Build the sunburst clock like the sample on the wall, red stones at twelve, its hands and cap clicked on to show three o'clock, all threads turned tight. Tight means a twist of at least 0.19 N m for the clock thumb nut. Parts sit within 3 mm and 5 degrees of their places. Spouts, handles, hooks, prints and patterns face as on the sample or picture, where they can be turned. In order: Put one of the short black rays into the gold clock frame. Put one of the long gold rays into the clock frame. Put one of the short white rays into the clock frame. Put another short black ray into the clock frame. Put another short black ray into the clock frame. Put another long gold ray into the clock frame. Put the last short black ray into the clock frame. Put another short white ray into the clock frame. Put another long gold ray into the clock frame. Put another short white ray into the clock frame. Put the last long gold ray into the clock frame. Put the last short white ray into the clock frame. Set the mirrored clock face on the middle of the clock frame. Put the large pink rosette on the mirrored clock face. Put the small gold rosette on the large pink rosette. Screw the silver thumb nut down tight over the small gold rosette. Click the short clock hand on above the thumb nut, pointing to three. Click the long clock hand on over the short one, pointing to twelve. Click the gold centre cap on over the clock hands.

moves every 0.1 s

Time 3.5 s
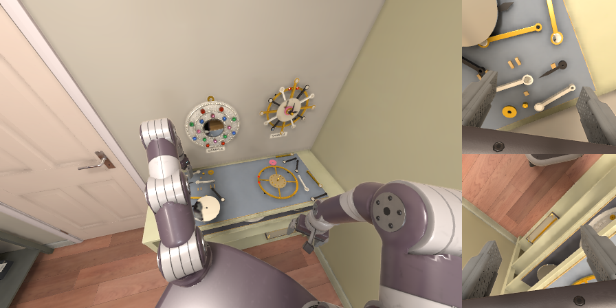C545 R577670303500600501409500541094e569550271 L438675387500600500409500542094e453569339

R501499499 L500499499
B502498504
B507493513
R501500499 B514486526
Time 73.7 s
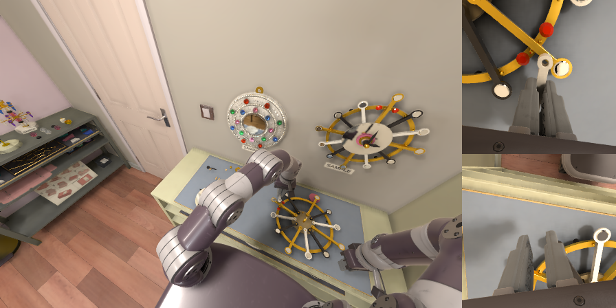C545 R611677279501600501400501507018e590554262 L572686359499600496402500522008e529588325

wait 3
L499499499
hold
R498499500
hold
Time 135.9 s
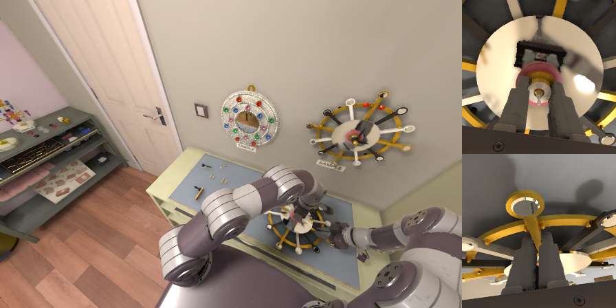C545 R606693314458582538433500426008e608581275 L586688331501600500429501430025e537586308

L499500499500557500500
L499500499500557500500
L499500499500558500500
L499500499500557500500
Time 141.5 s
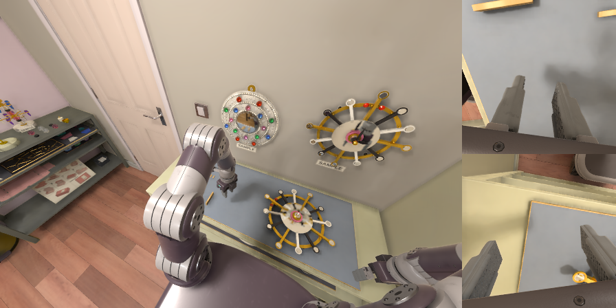C545 R630676270501600501400501507093e603555258 L498679359500600500568499574034e488562323

L442510523500490500500
L439511525500490501500
L439511525500490501500
R499499500 L443510524501490501500
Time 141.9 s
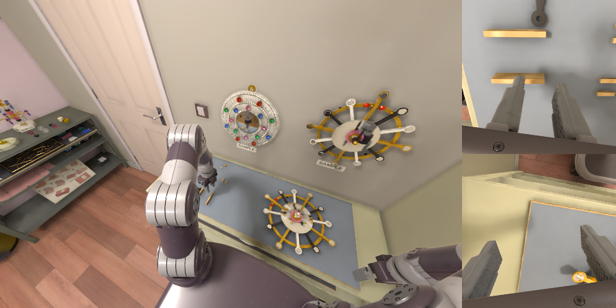C545 R630676270501600501400501507093e603555257 L473684370501600500556500583034e474568331

L450509521501491501500
L462506515501494501500
L474504510501496501500
L487501505
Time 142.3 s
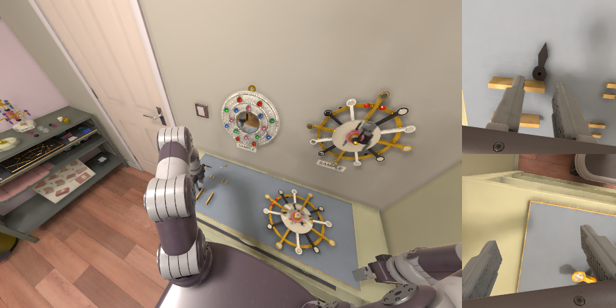C545 R630676270501600501400501507093e603555257 L459687376501600500549499587034e465573335

L495500501500499501500
hold
hold
hold
hold
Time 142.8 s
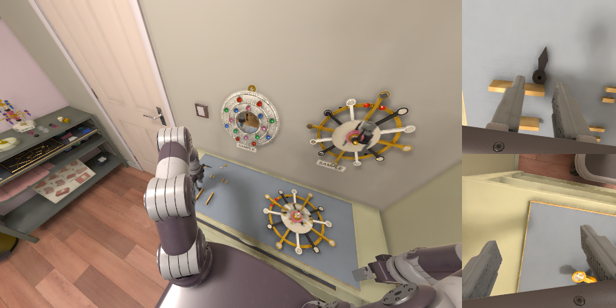C545 R630676270501600501400501507093e603555258 L458687377500600500548500588034e464573336

L501499499
hold
L501499499
hold
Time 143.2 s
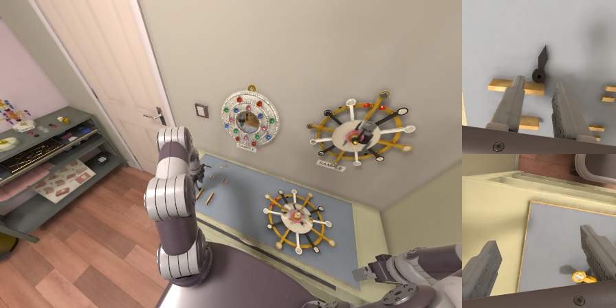C545 R630676270501600501400501507093e603555258 L458687377500600500548500588034e464573336

hold
hold
L499504500
L498510500
L498514500
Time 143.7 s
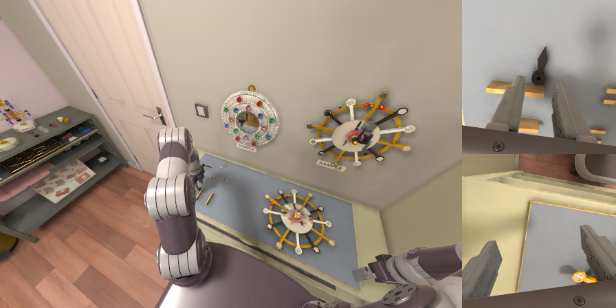C545 R630676271501600501400501507093e603555258 L458689377500600500548500588034e464575337

L498516501
L499517500501501500500
L499516500
L499513499
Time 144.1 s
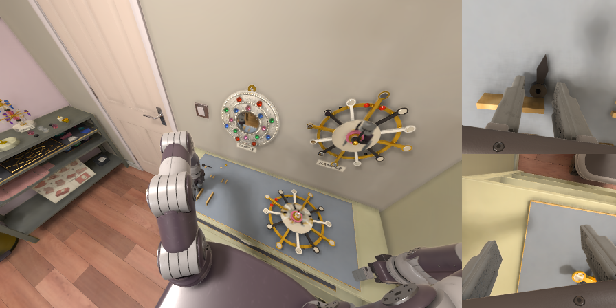C545 R630676270501600501400501507093e603555258 L457697377500600501549499587034e463582340

L500509499
L500505499
hold
hold
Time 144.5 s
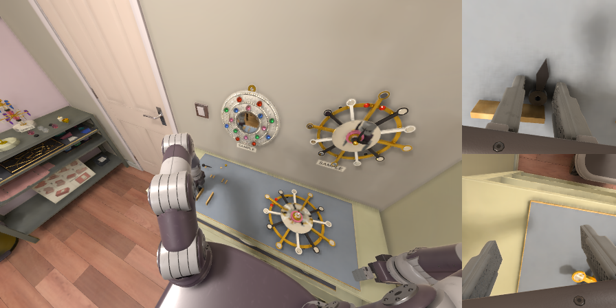C545 R630676270501600501400501507093e603555258 L457699377500600501549499587034e463583341

L500499499500500500466
hold
hold
hold
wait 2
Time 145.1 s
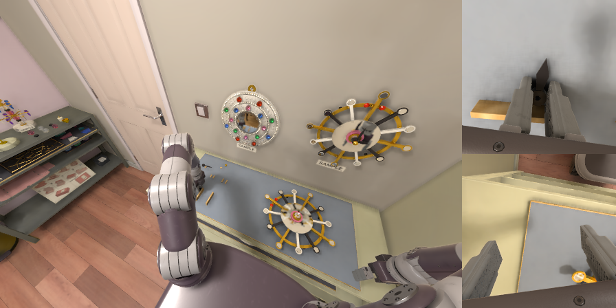C545 R630676270501600501400501507093e603555258 L458699377500600501549499587019e463583341

L500490499
L501480499
L510472495500504500500
L523470490500509500500
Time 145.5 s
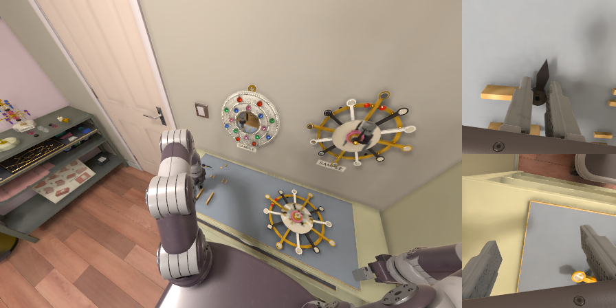C545 R630676270501600501400501507093e603555257 L461690376500600501552499585019e465577338

L541478484499516500500
L556488478499522500500
L562494476500525499500
L563494475500525499500
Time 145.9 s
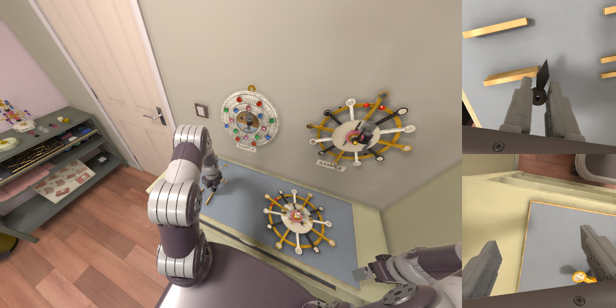C545 R630676271501600501400501507093e603555258 L484685367499600501577500564019e478569332

L562494475499525499500
L562494475499526499500
L563494475499526499500
L563494476499525498500
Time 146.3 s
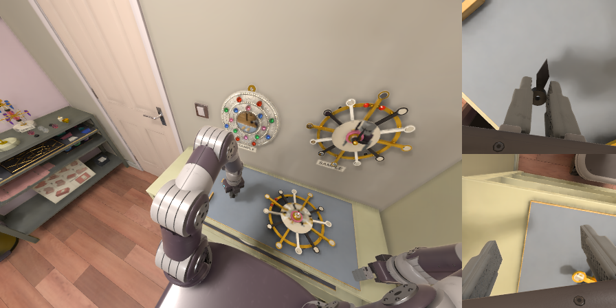C545 R630676271501600501400501507093e602555258 L514682355499600501596501527019e498566323

L562493476499525498500
L562493476499525499500
L562494475499525499500
L563494476500525498500
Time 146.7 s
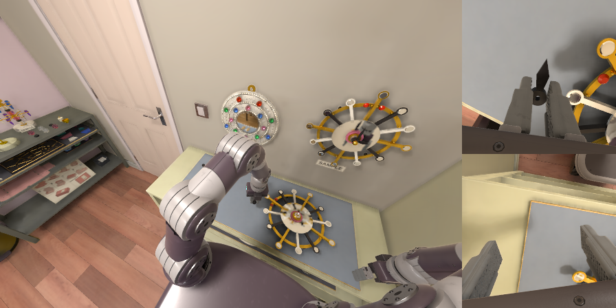C545 R630676271501600501400501507093e602555258 L538680346499600501600501494019e508566318

L563494476500525498500
L563494476499525499500
L562494475499525499500
L561494476499525499500
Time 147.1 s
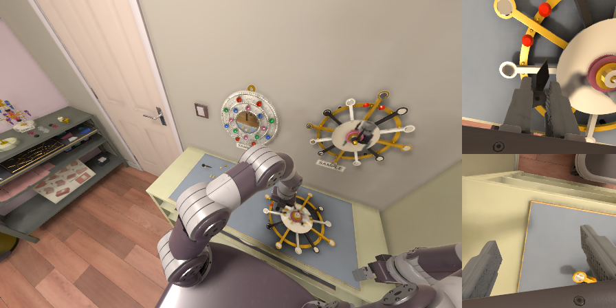C545 R630676271501600501400501507093e602555258 L565678336500600500591501458019e522570310

L557494478500524499500
L551495480500521499500
L539497484500516499500
L526498489499511498500
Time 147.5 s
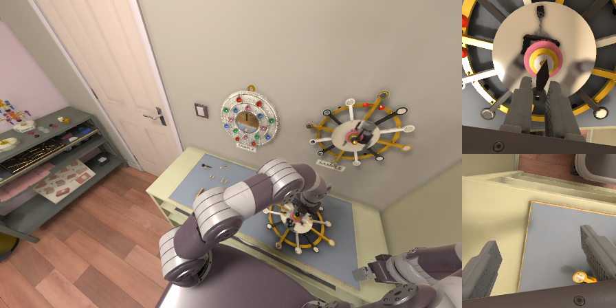C545 R630676271501600501400501507093e602555258 L585676328500600500575500434019e534578305

L513499495
L504499498500502499500
hold
hold
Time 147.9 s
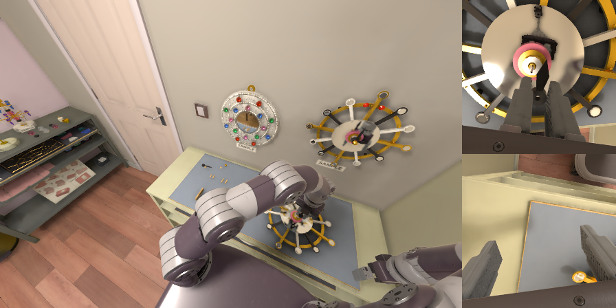C545 R630676271501600501400501507093e602555258 L587676327501600500574499433019e534578305

hold
hold
hold
L498499500
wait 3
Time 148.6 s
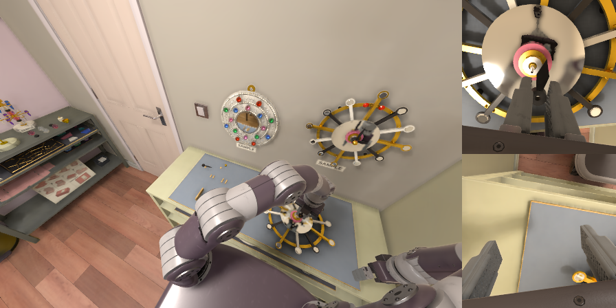C545 R630676271501600501400501507093e602555258 L586676328501600500574499433019e534578305

L500501505
L501503511
L501504513500499500500
L501505512
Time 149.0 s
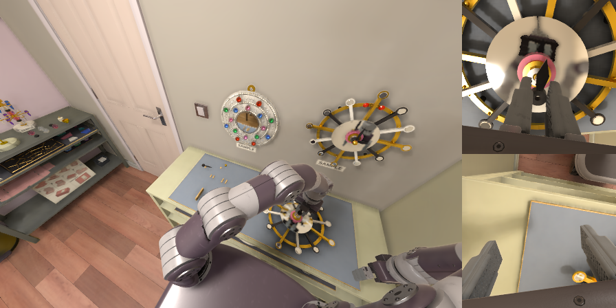C545 R630676271501600501400501507093e602555258 L587678332500600500574500433019e535581307

L501506507
L499509501
L499509499
L499509499
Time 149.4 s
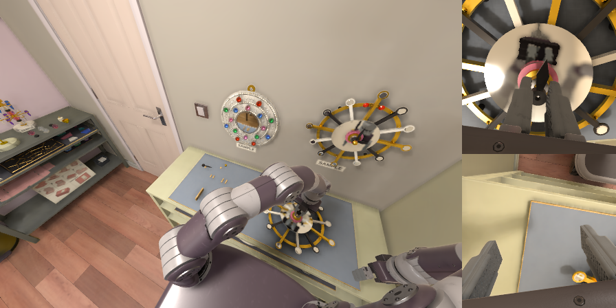C545 R630676271501600501400501507093e602555258 L588682333500600500574500433019e536585309

L499506500
L499504500
hold
L498502499
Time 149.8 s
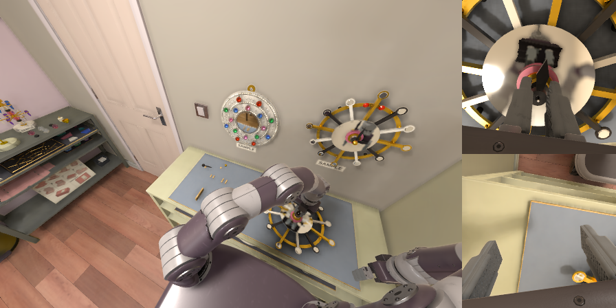C545 R630676271501600501400501507093e602555258 L588683333501600500574500433019e537586309

L498504499
L498506499
hold
hold
L499503499
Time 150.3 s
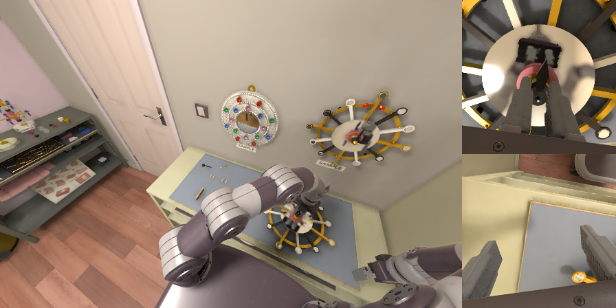C545 R630676271501600501400501507093e603555258 L588683334501600500574499433019e537586309

L499502498
L499503499
L498506499
hold
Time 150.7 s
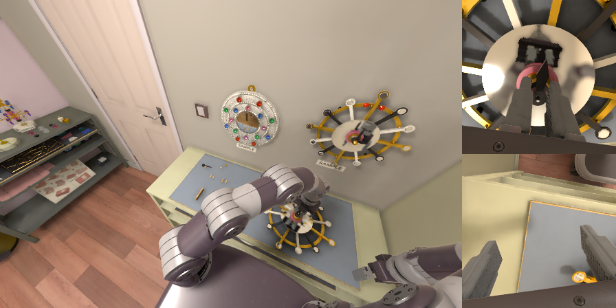C545 R630676271501600501400501507093e603555258 L588683334501600500574500433019e537586309

hold
hold
L498503499
L498501498
L499500498
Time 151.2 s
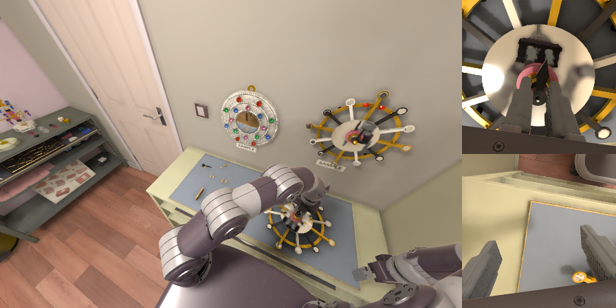C545 R630676271501600501400501507093e602555258 L588683333501600500574500433019e537586309

hold
L500499500
L500499501
L499499501
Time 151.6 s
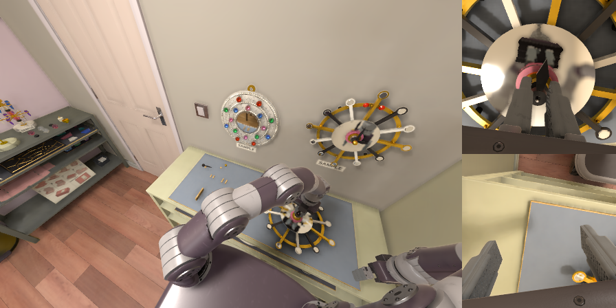C545 R630676271501600501400501507093e602555258 L588684333500600500574500433019e537586309

L499499502
L498499501
L497499501
L497499500
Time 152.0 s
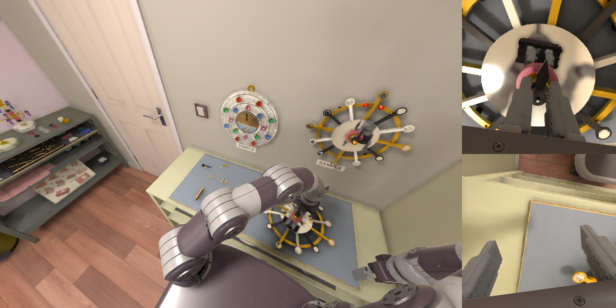C545 R630676271501600501400501507093e602555258 L588684333501600500574499433019e536586309

L497499499
L498502499
L499504499
L499503499
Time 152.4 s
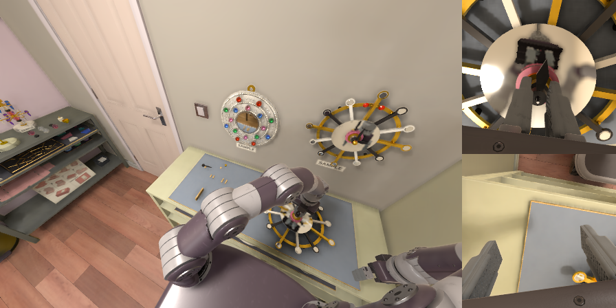C545 R630676271501600501400501507093e602555258 L588685333501600500574499433019e537586309

hold
hold
L499503500
L499506500
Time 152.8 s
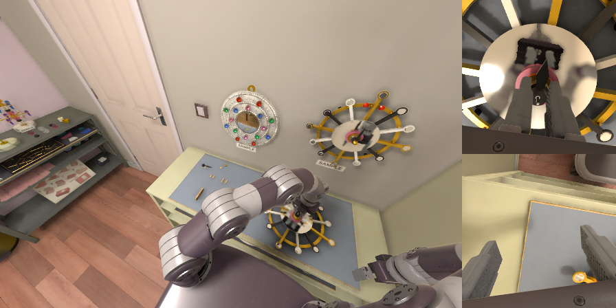C545 R630676271501600501400501507093e602555258 L588685333500600500574500433019e537587309

L499508500
L499511500
L499513500
L499515500
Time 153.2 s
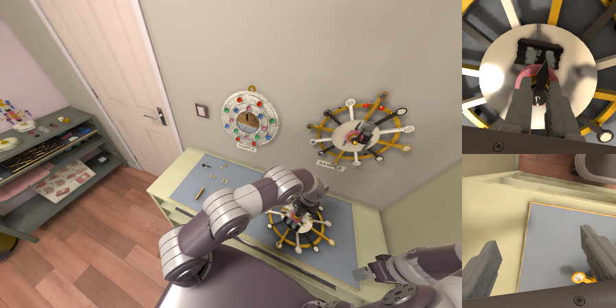C545 R630676271501600501400501507093e603556259 L589685334500600500574500433019e538588310

L499516500
hold
hold
L498510499
L498505499
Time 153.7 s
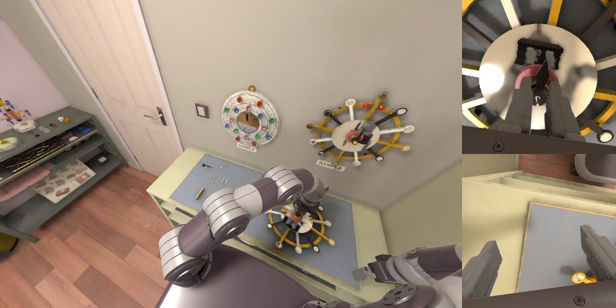C545 R630676271501600501400501507093e603556258 L588685334500600500574500433019e538587309

L498501499
L499498499
L499497499
hold
hold
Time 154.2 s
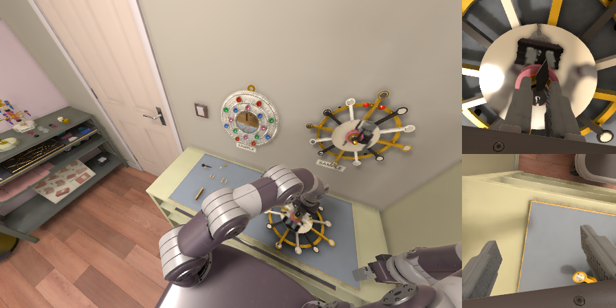C545 R630676270501600501400501507093e602555258 L588685333500600500574500433019e537587309

hold
L499498500
L499499500500500500510
hold
hold
